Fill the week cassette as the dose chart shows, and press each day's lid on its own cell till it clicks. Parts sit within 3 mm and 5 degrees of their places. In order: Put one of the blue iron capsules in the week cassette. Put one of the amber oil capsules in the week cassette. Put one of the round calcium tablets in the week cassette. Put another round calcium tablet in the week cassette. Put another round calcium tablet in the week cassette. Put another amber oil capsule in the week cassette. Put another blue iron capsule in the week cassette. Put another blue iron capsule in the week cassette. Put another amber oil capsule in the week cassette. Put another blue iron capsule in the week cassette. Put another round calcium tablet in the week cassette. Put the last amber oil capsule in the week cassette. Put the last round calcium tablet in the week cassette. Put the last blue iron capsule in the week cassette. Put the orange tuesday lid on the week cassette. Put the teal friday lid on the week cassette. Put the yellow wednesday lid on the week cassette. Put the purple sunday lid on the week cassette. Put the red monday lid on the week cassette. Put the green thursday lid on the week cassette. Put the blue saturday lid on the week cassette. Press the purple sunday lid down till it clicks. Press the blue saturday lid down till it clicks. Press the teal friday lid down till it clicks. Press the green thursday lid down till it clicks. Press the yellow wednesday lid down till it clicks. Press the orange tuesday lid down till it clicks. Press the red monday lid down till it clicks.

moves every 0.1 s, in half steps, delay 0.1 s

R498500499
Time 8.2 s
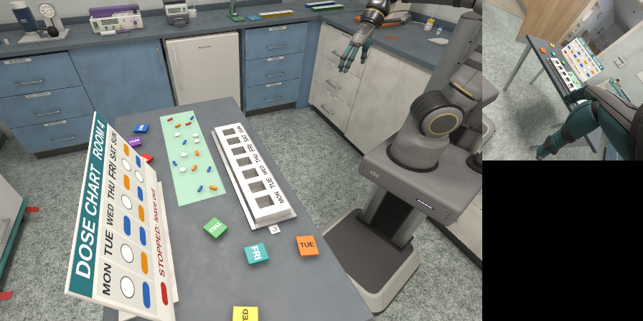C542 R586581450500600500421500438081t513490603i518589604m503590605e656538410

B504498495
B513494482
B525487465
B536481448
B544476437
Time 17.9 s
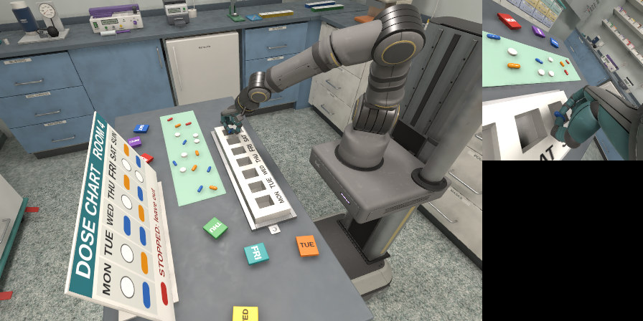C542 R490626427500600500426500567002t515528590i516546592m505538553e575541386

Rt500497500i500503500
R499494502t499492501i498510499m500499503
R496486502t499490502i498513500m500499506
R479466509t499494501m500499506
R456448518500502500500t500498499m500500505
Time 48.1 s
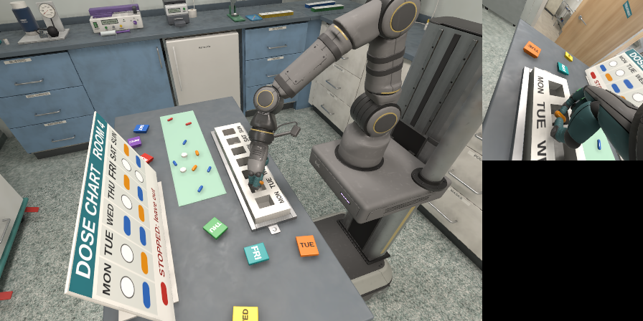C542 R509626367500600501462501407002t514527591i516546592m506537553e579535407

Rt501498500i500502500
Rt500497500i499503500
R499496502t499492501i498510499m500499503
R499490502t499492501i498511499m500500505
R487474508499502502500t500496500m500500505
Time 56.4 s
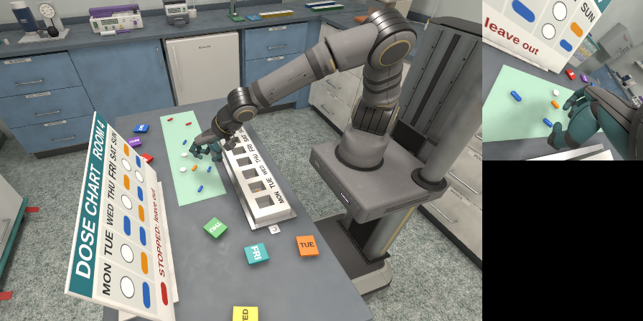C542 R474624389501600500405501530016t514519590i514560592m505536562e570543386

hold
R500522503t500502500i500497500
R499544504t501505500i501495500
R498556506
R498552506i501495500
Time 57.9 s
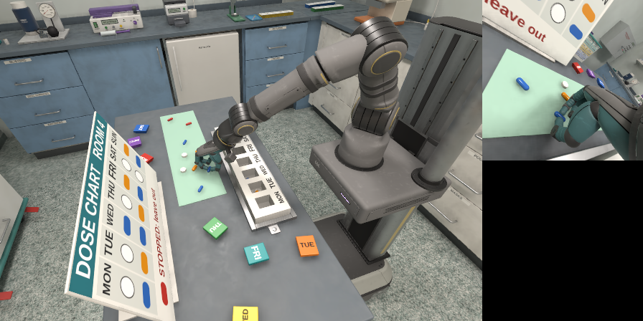C542 R474634390500600500405500530001t514528591i516546592m505536562e566546384

R507458493502502501500t501506497i501495496m500500497
R518434485502504501500
R539424469500512500500t501506497i501494497m500500497
R562426453500518500500t500506498m500500497
R586442443500522500500
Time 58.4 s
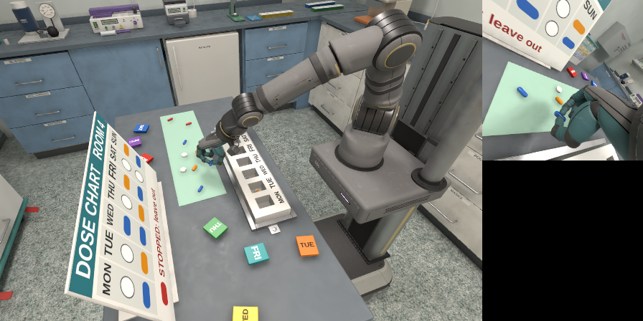C542 R477624387500600500406500533000t515529590i516545591m505536559e572543384

R601460444500524500500m500500497
R610488458500526500500e591486503
R613514472500526500500e584494498
R600534487501522498500m500500498e571502489
R578542496501516498500
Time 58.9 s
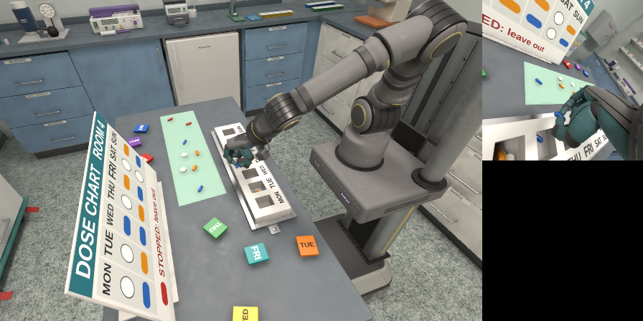C542 R498619377499600500412500548000t514529590i516545591m505536555e590539385

R547538503501510498500
R524530504m500501499
R508518503
hold
hold
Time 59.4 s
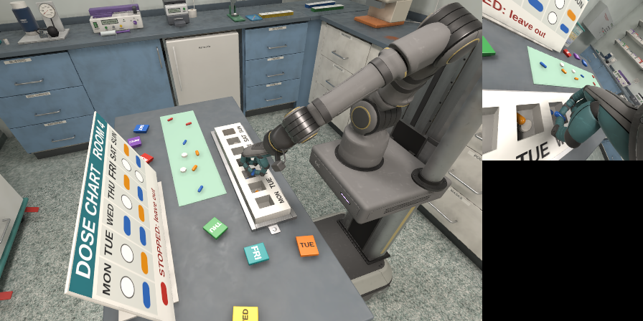C542 R506626378500600500415500553000t514529590i516545591m505537553e596540382

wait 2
Rt500503499i500497499
R497498500t500499500i500499500
Ri500501500
Rt500498500i500502500
Rt500498500i500503500
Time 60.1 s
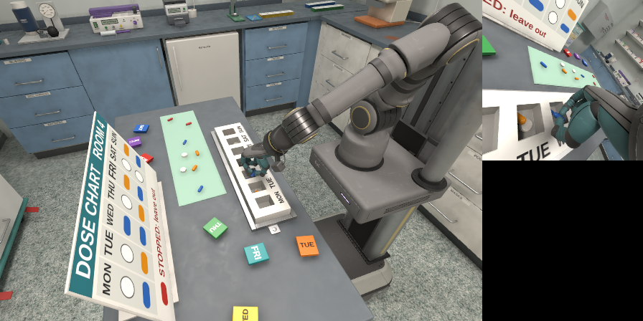C542 R506626377500600500415500553001t514528590i516545592m505537553e596540382

R499498502t500497500i500503500
R499494502t500492501i499510499m500499504
R496484502t499490501i498513500m500500505
R478462507t499493501m500500505
R455442515500498500500t500497500m500500505
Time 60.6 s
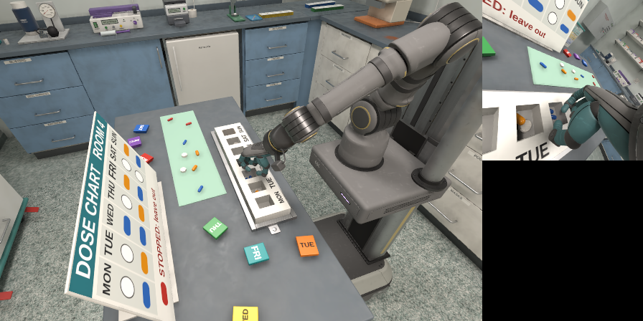C542 R506625377500600500415500553012t514521591i515555591m505537556e596540382

R421436525500496500500m500500504
R394446536500494500500m500500503
R375468542500492500500m500500502
R366490545499492502500
R366514545499492502500
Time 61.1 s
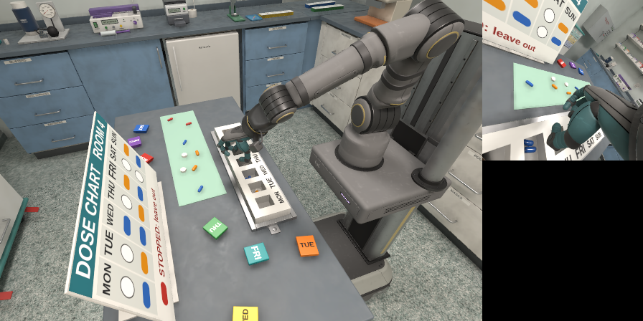C542 R491615382500600501414500551018t514518591i514561592m505537562e587539385

R369534545499492502500
R385546542
R405548534499494502500
R438540522
R468530511
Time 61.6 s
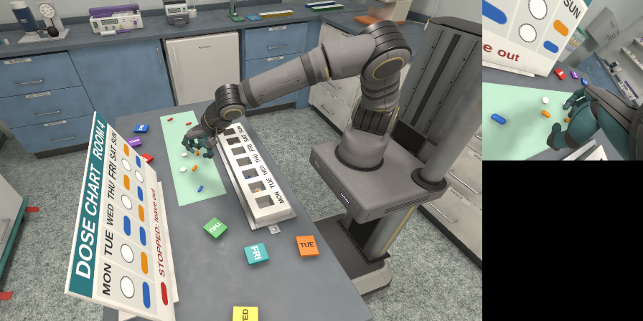C542 R467620390500600501412500547018t514518591i514561592m505537562e565547381

hold
R497508500500500500500
hold
hold
hold
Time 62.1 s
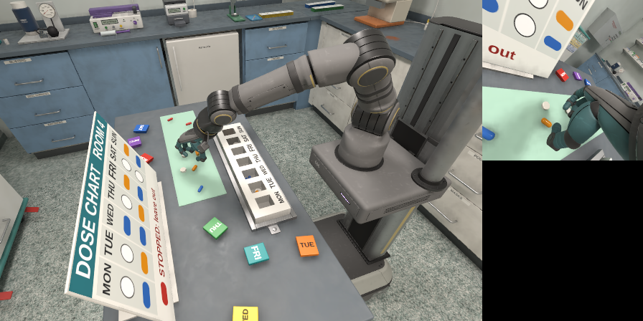C542 R463624391500600500411500546018t514518591i514561592m505537562e561550381

hold
Re498492513
R502500501e497486529
Re493482541
Re492484546
Re491486548
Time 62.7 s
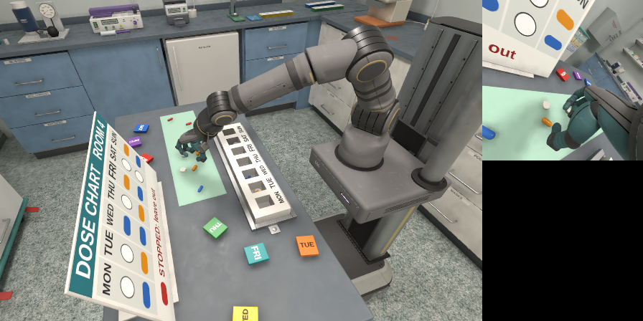C542 R463624391500600500411500546018t514518591i514561592m505537562e560549384

Re491488545
R497498500
hold
hold
hold
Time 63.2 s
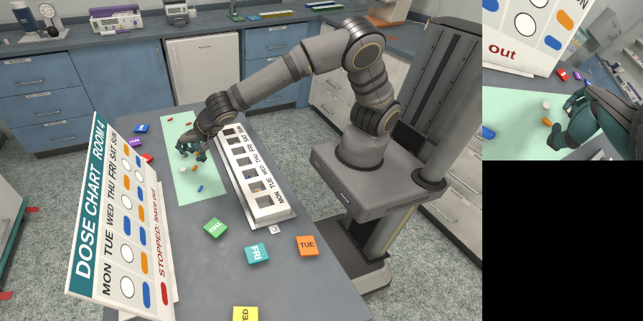C542 R463624391500600500411500546018t514518591i514561592m505537562e559546391

hold
R500522500t500504500i500496500
R500544500t501505500i501495500
R501556498i501495500
R501552498t500503500i501495500
R500538500i501495500
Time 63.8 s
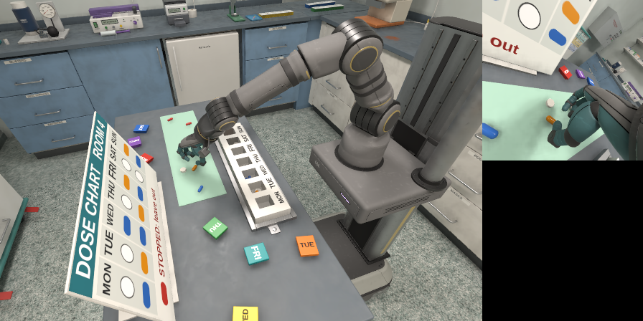C542 R463629391500600500411500546012t515522591i514556592m505537562e557548390

R500526503t500502500i501495500
Rt500502500i500495500
Rt500503500i500495500
R500502500t500503500i500495500
Rt500503500i500495500
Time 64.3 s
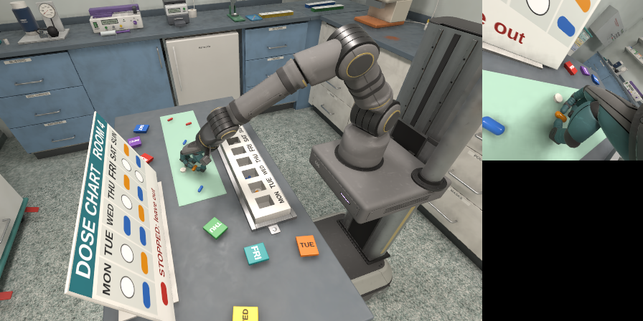C542 R463634391500600500411500546005t515525591i515550592m505537562e556550388

Rt500503500i501495500
Rt500500499i500499499
R500496500t500502498i500497498m500500499
R502484501t501504497i501495497m500500497
R509460511t501505497i501495497
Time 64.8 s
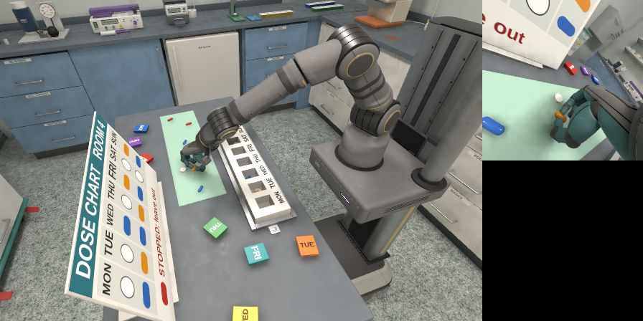C542 R463634391500600500411500546003t514527591i515547592m505537562e556550388

R523438523500502500500t501506497i501494497m500500497
R542424534500504500500m500500497
R563422539500506500500t500506498
R583436539500506500500m500500497
R600458539498508499500
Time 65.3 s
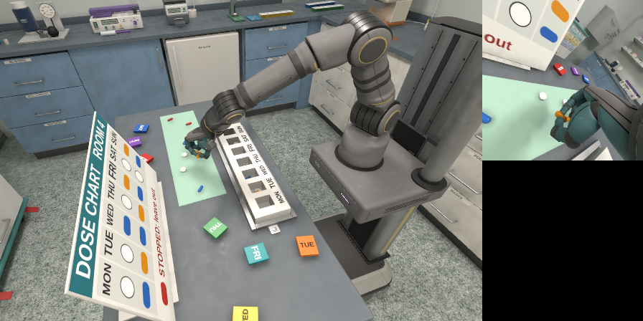C542 R468623395500600500412500547001t515528590i516546591m505537557e564543393

R608490534498508499500
R606516530500508497500m500500498
R590536524501508498500
R571544518
R544540511t501506498i501494497m500501498
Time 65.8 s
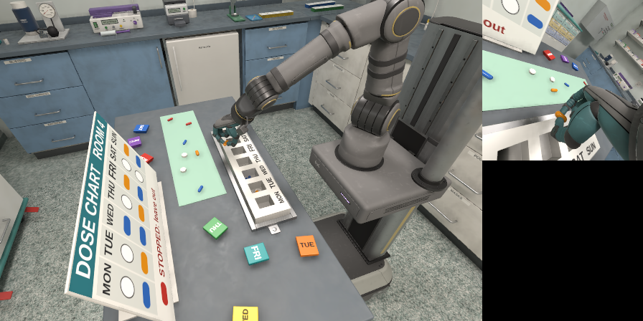C542 R488620402500600500415500552001t514528590i516546591m505537554e580536404

R523530506
hold
hold
hold
hold
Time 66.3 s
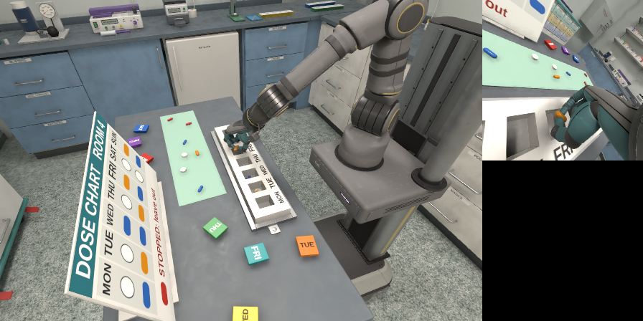C542 R494626404500600500415500553002t515528590i516546591m505538553e582535405

R498500499t501504499i501495498
R498498499t500501499i500498499
Rt500499500i500501500
Rt500499500
Rt500498500i500502500
Rt500498500i500502500
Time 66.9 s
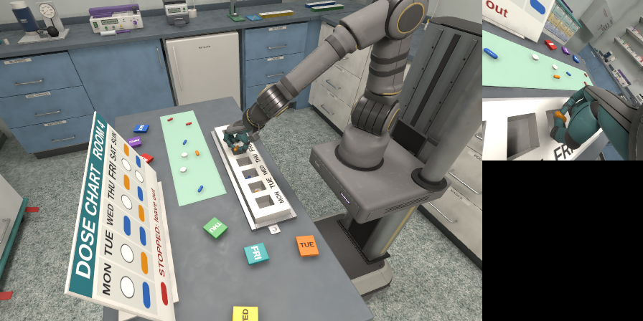C542 R494626403500600500415500553004t515526590i515547592m505538553e582535405

R497494500t500494501i499508500m500500502
R494484501t499492500i498512499m500499505
R476462510500498500500t499495500m500498506
R452440520500494500500i499506500m500499506
R419434536500488500500m500500505
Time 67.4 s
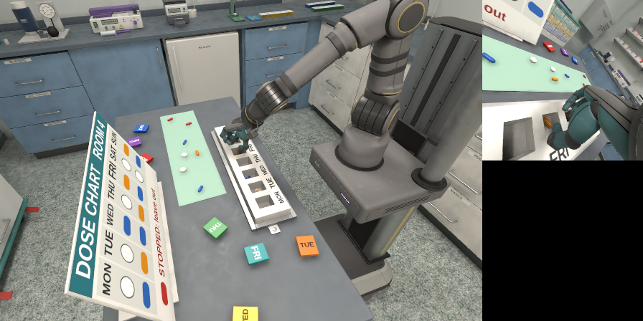C542 R492622404500600500415500553017t514518591i514559591m505536558e582535406

R395442548500482500500
R377468557500478500500
R369494562500476500500m500500501
R369520562500476500500
R371538561499476502500
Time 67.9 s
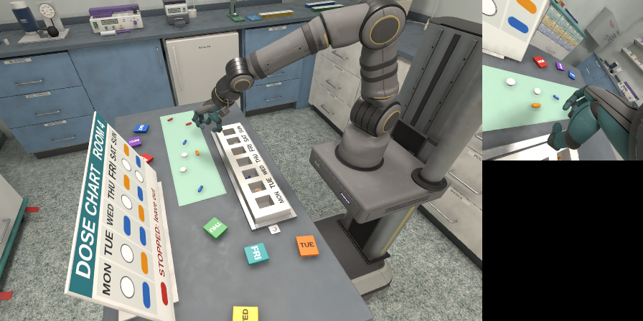C542 R471614413501600500409501541017t514519591i514560592m505536562e571538401

R386546554499480502500
R406546544499484502500
R437538527500490503500
R466528513
R488516504
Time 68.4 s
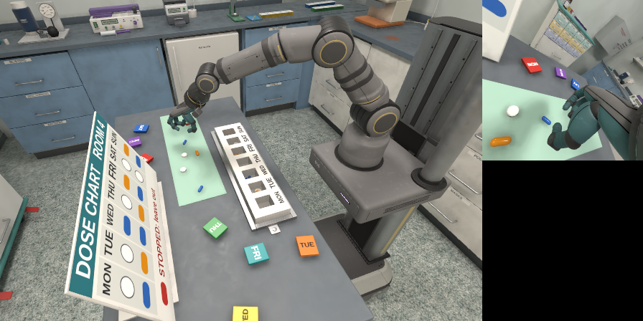C542 R451622422501600500405501530017t513519591i514560592m505536562e550550405

hold
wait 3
R500500500
hold
R500512500t501505500i501495500
R502534501
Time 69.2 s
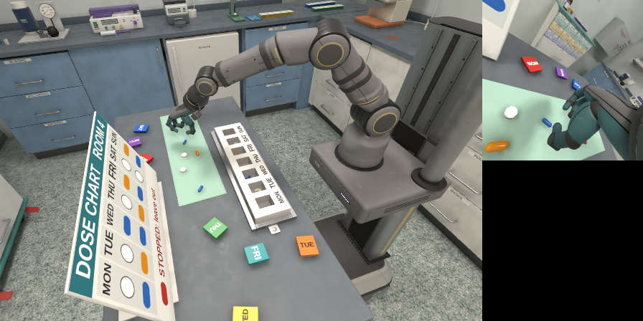C542 R450624423500600500405500530017t513519591i514560592m505536562e549551406

R502550501498498499500i501495500
R502554501i500495500
R499544502t500502500i500495500
R499532502500500500500i500495500
R500520503t500503500i500495500
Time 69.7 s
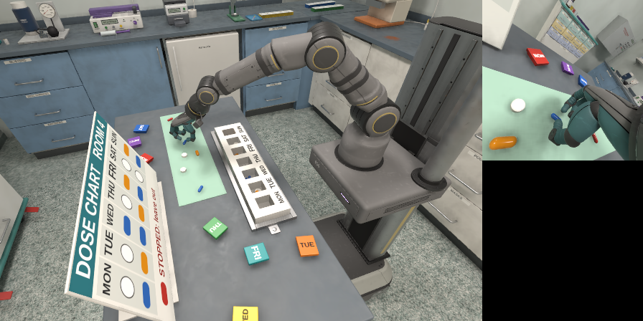C542 R450632423500600500404500529008t514524591i515552592m505536562e547553406

Rt500503500i500495500
Rt500503500i500495500
Rt500503500i500495500
R501502498t500504500i501495500
Rt500500499i500499499
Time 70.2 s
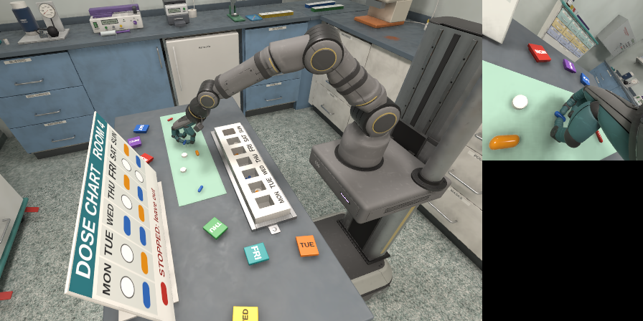C542 R450634423500600500404500529002t514527591i515546592m505536562e546554406

R501498498t501503498i501497498m500500499
R501492498t501505497i501495497m500500497
R507468497500502500500i501495497
R519438491500504500500t501506497i501494497m500500497
R541418477500508500500m500500497
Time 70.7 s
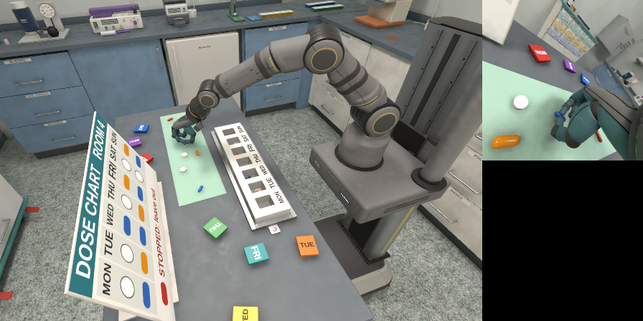C542 R450633423500600500404500530000t515528590i516545591m505536560e547553406

R565414456500510500500
R589424440500514500500m500500497
R604438429500518500500
R615458427500520500500
R623478430501522498500m500500498
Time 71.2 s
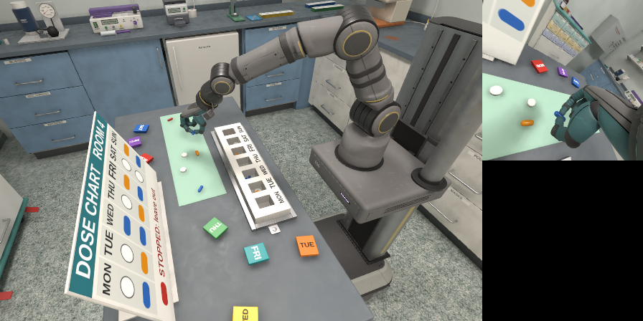C542 R463617414500600500407500537000t515529590i516545591m505536556e562542400

R627502440500520497500
R628528453500520497500
R619546469498518499500m500501499
R602558484500514500500
R574552496500510500500
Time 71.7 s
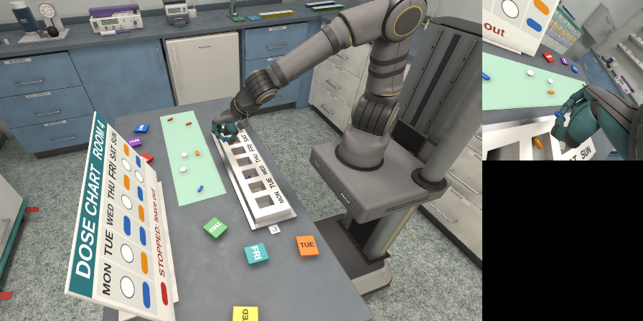C542 R488618403500600500413500549000t515529590i516545591m506537554e581535404

R542542500
R519526501
hold
hold
hold
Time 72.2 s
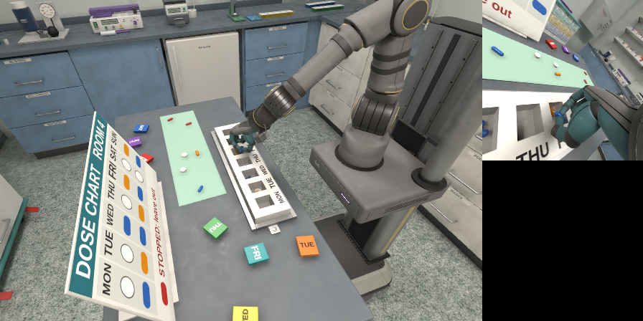C542 R498626402500600500415500553000t515529590i516545591m505537553e584535408

R497500500
hold
Rt500504499i500496498
Rt500501499i500498499
R497498500t500499500i500501500
Rt500499500
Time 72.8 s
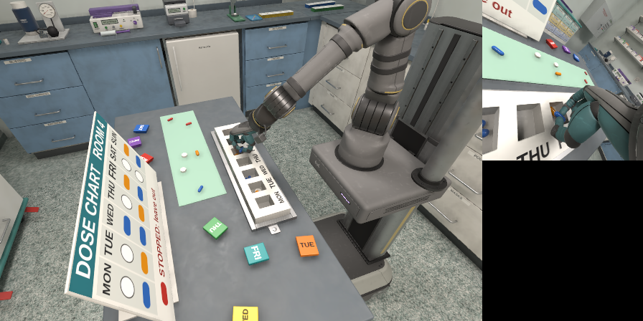C542 R498626402500600500415500553001t515528590i516545591m506537553e584535407

Rt500498500i500502500
Rt500498500i500503500
R499498502t500494500i500508500m500500501
R499494502t499490500i498513500m500499505
R496484502t499488501i498515500m500499506
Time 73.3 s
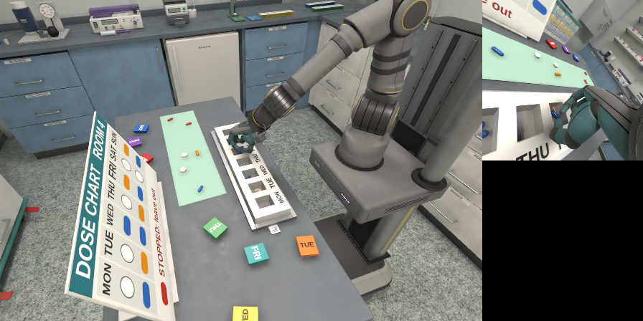C542 R498626402500600500415500553008t515523590i516551592m506537554e584535407

R476464503m500499506
R449446506t499497500m500500505
R415440509
R390448513
R373472514e412530431
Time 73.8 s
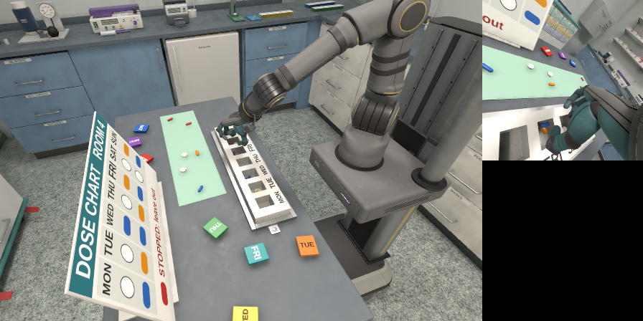C542 R489617403500600499415500553023t513514591i514564592m506536562e583535406

R365494515e394542438
R363518514500500500500
R366534513
R383542510
R404542508
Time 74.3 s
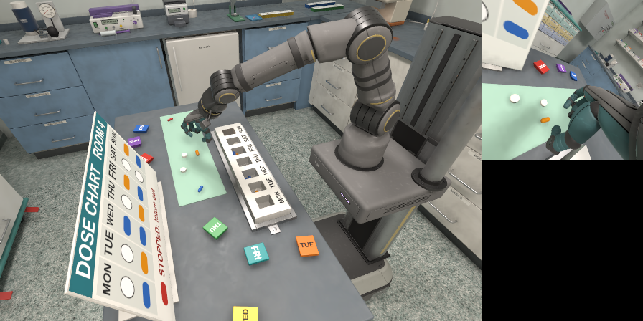C542 R463618406501600500415501553023t513515590i514564592m505536562e563543394

R438534505
R467526501
hold
R497506500
hold
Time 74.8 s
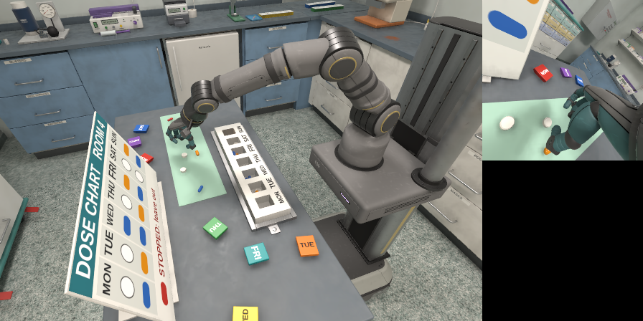C542 R453624406500600500415501553023t513515590i514564592m505536562e551552392

hold
hold
R500522503t501502500i500497500
R500544503t501505500i500495500
R500556503
R499550502i500495500
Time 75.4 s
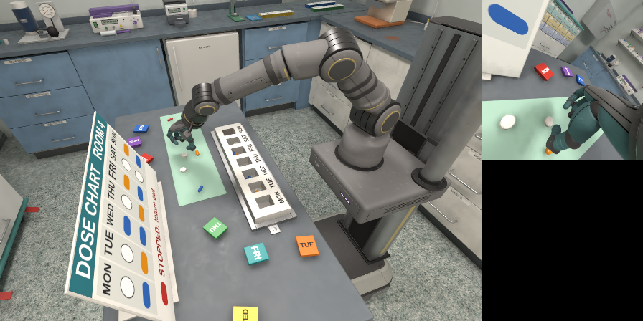C542 R453626406500600500415500553020t514516590i514562592m505536562e550553392

R499538502t500502500i501495500
R499524502t500502500i501495500
R500514500t500502500i500495500
Rt500503500i500495500
Rt501503500i501495500
